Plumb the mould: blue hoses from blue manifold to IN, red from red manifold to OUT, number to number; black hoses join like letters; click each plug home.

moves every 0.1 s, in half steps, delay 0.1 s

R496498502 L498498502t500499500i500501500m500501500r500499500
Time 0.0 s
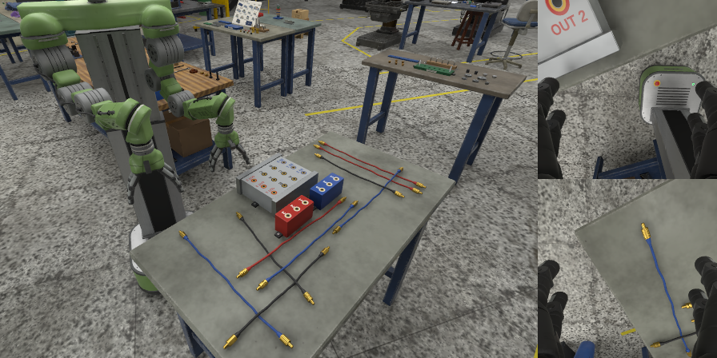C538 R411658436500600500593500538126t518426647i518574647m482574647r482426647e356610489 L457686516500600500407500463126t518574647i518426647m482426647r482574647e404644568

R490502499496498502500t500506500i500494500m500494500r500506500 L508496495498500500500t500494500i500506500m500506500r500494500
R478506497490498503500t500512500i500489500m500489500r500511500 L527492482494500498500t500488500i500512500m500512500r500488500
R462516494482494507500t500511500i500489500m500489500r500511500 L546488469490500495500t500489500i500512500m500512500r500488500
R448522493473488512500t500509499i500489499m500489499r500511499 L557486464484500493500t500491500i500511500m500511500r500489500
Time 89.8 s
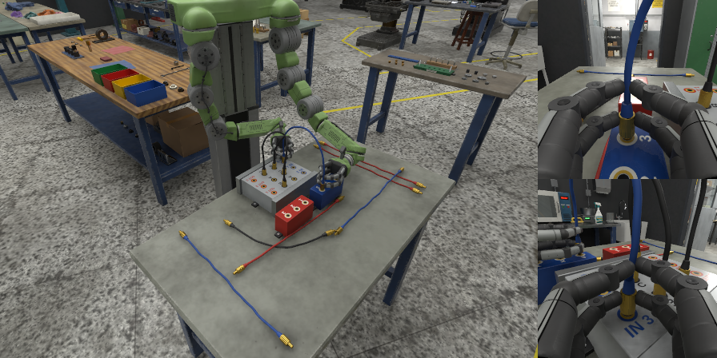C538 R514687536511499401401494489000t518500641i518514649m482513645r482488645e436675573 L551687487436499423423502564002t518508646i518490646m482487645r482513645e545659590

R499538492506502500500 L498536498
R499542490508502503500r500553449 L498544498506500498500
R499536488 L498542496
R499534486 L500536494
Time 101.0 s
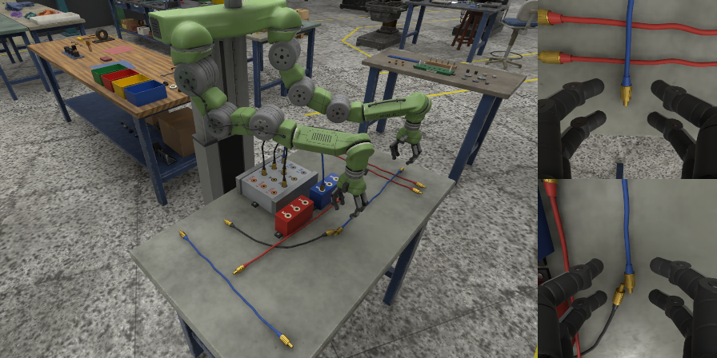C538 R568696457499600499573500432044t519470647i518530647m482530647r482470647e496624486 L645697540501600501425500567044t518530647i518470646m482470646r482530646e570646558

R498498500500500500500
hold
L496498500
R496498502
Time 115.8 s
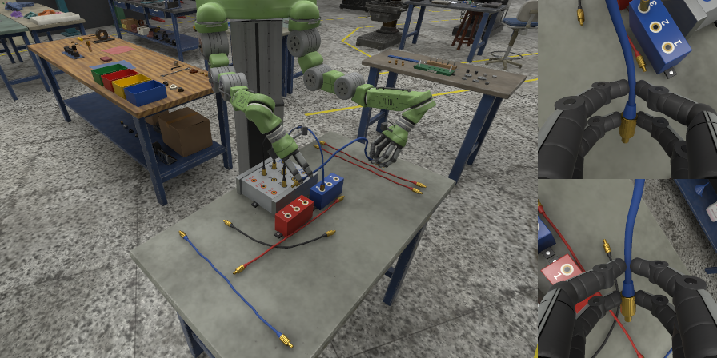C538 R527655451554580475515462409002t519492646i518510647m482513645r482487646e465614539 L599671495450584480470504595001t519513644i518495646m482489645r482515646e581624567

R518482501495498492500 L496492506498496500500
R538466499489498483500 L493484508498490500500
R554450498484498475500 L497474508498486500500
R566434496478496470500 L503466508498482502500
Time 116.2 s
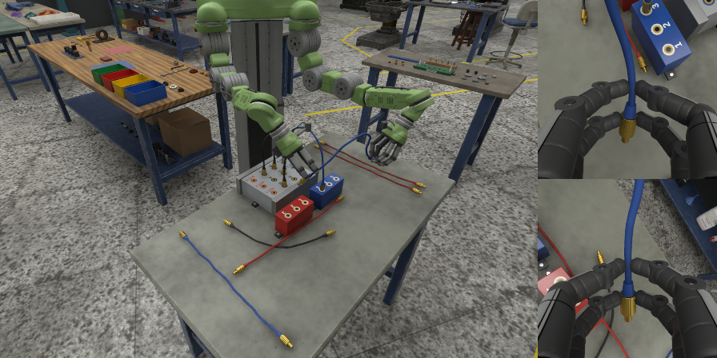C538 R533651451560575472513456411002t519492646i518510647m482513645r482487646e465614540 L599669496450584477465505594001t519513644i518495646m482489645r482515646e580625568

R572426501476496468500 L508462507496482502500
R572426507478496466500 L510462505496482502500
R571426511478498464500 L512464503496482502500
R567426512478498464500 L512464503498482502500
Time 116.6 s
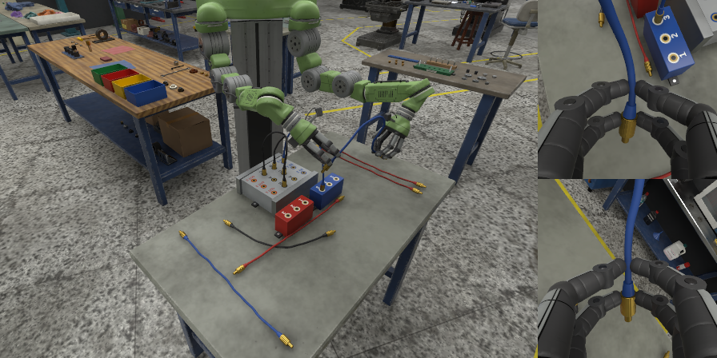C538 R551633451578551463501440420002t519492646i518510647m482513645r482487646e469618542 L602661496453582468452507587001t519513644i518495646m482489645r482515646e579624573

R567426518480500465500 L514462501498482502500
R567426524480500463500 L514462501498484502500
R566426530481502461500 L516462501496484502500
R564428536483504459500 L516462501496484502500
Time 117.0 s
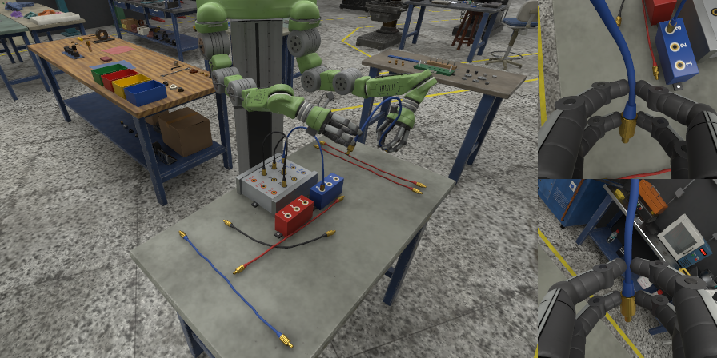C538 R566618454587524458484431429002t519492646i518510647m482513645r482487646e473623546 L606654496457581461441508581001t519513644i518495646m482489645r482515646e580621574

R565432544485508455500 L516460501496484504500
R563440550487512451500 L516460501496486506500
R558454558491518449500 L516462499496488506500
R550470563495522450500 L516464499496490506500
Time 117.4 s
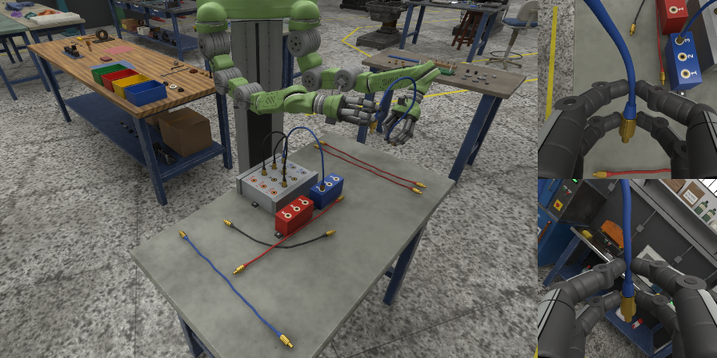C538 R579604464586491450456436437002t519492646i518510647m482513645r482487646e479631554 L610646495458578454433508574001t519513644i518495646m482489645r482515646e582618576

R538498567503528452500 L512472501495494508500
R526522568509532456500 L506478502493498510500
R513546571512534463500 L500490504493502512500
R499564572514536469500 L496496504491504513500
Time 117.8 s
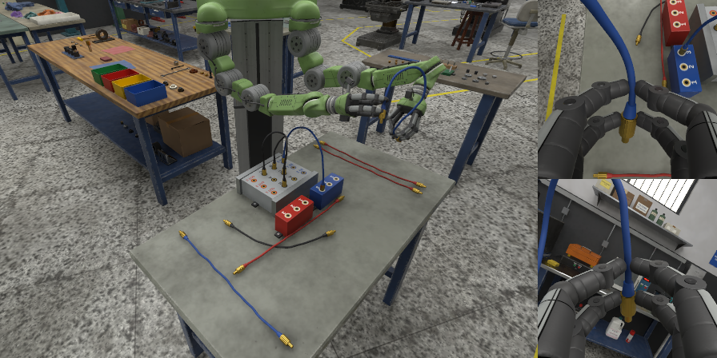C538 R585606474570472435430453445002t519492646i518510647m482513645r482487646e483636565 L612642495455574450431506572002t519513644i518495646m482489645r482515646e584616576

R488580567518536477500e516504559 L492502505491506513500
R480588563517534483500e515520551 L488506505491508513500
R474588560517532487500 L484512507493510514500e510514497
R468586558517532489500 L482514507493510514500e510518497
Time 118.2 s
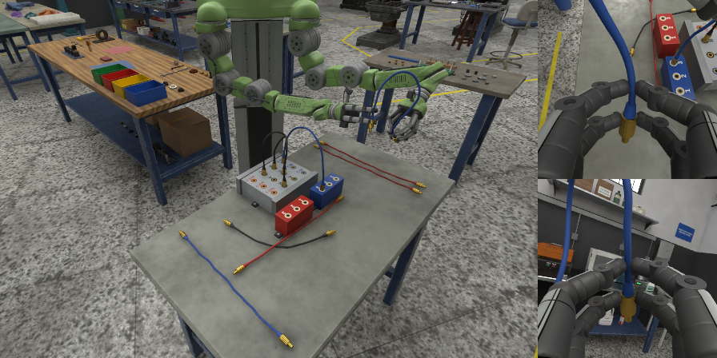C538 R581624489545472415412473462002t519492646i518510647m482513645r482487646e486636581 L610643495444565449435503576002t519513644i518495646m482489645r482515646e586616577

R462584558516530493500 L479518509491510513500e506518500
R458578559514530493500 L479518511491510513500e506516502
R454578561512530495500 L475524514491510515500e504526502
R450574561512530495500e506516530 L473526514491510515500e502528502
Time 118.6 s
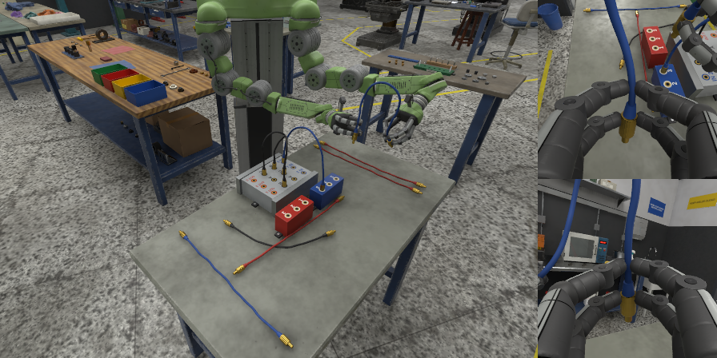C538 R573641500525480405404481479002t519492646i518510647m482513645r482487646e486641589 L606647497434556449440502580002t519513644i518495646m482489645r482515646e587621578

R446570561512528495500e504510528 L469528514491510517500e500526504
R442566560510528497500 L467528514489510517500
R438564560508530497500 L463534516489510519500
R434558560508530495500 L461536515489510519500
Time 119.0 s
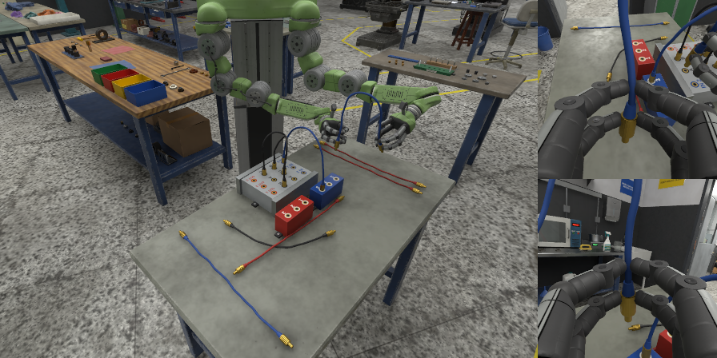C538 R561655512505487401401485497002t519492646i518510647m482513645r482487646e485644595 L599654499424543451445501584002t519513644i518495646m482489645r482515646e586627579

R432554560509532493500 L457542519489510521500
R428552559507532492500e507502511 L453544521486510523500e489548507
R426548559505532490500e503504518 L448550525486510525500e485554509
R422544557505534488500e501508516 L442556526484508527500
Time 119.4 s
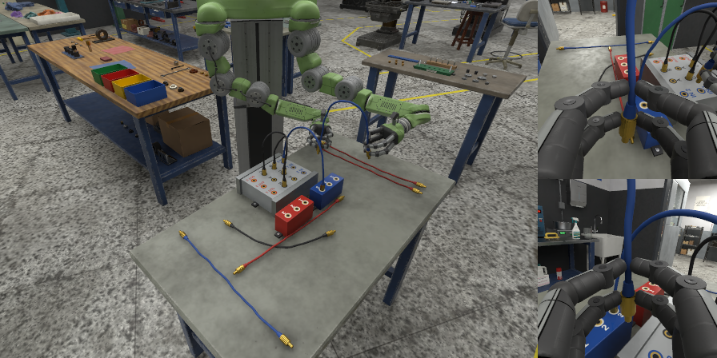C538 R546666524484492402402490517002t519492646i518510647m482513645r482487646e484646600 L590663503415525453451500587002t519513644i518495646m482489645r482515646e583636581

R420542551505536486500 L432560526484506531500
R423540541505534484500e500514506 L426564523484504531500e486528505
R433540518503526486500e494522498 L431558512488502523500
R448538493503518490500 L438544498493500514500
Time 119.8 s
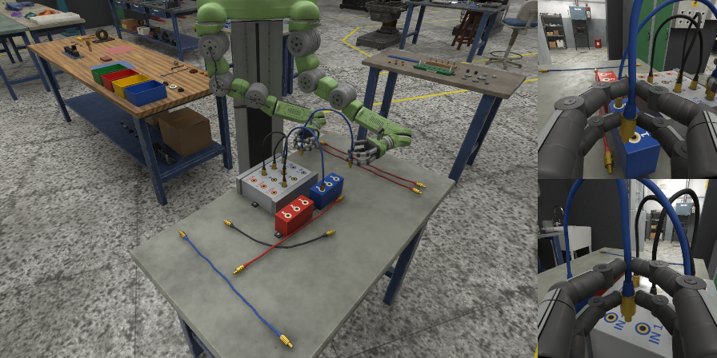C538 R530675532463499407407499537002t519492646i518510647m482513645r482487646e482650602 L576675507411503454454500589002t519513644i518495646m482489645r482515646e578644583

R462532469 L445534486
R472520462500504498500 L453522481
R484512475 L473510488
R493502491 L488502497
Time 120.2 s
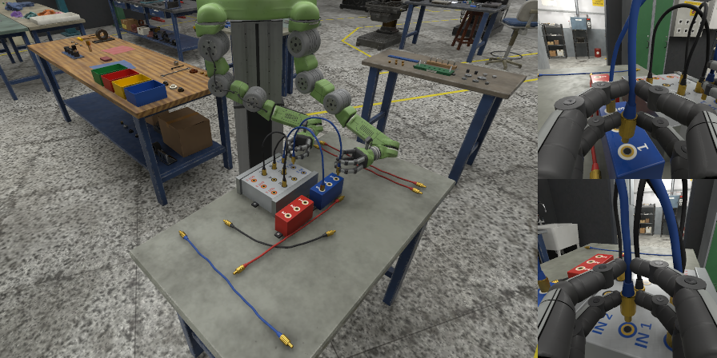C538 R524681526458500409409500542002t519492646i518510647m482513645r482487646e480652599 L567680504411500454454500589002t519513644i518495646m482489645r482515646e574648582

Le493518508
hold
hold
hold
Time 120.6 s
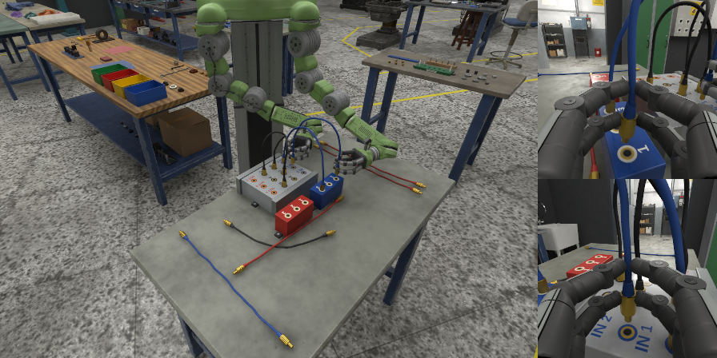C538 R524680525459500409409500541002t519492646i518510647m482513645r482487646e480652599 L567681504411500454454500589002t519513644i518495646m482489645r482515646e572650583

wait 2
R498498502
hold
R498498500
R498498500
